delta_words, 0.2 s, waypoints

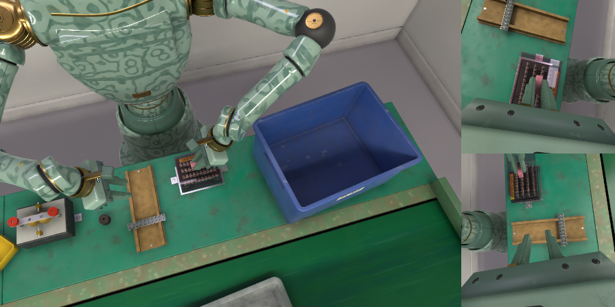R -267 799 276, 46 87 20, 39 0 -92, 29. L -83 853 374, -48 87 -13, -27 -1 96, 12. Base. Camera 930, 1 90 43, 100 -2 0

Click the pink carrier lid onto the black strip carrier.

R right 1 down 1 tipaway 0 L down 7 away 2 close 5 B500501500
